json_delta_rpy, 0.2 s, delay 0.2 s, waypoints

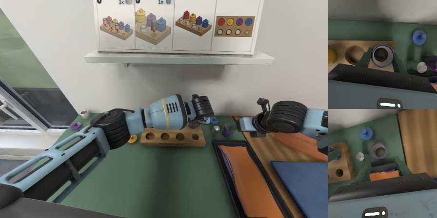R 550 -290 100, 46 5 -89, 11 -99 0, 66. L 603 -91 59, 46 -4 -88, -9 -100 0, 54. Base. Head 8 42. Camera 192 12 508, 74 10 -67, 14 -99 0

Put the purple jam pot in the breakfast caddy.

{"right": {"position": {"x": -0.2, "y": -0.2, "z": -0.8}}, "left": {"position": {"x": -0.1, "y": 0.0, "z": -0.6}, "rotation": {"roll": -0.2, "pitch": 0.1, "yaw": 0.4}, "grip": 0.56}, "base": {"forward": -0.1, "left": 0.0, "turn_left": 0.0}, "head": {"pan": 0.0, "tilt": 0.1}}
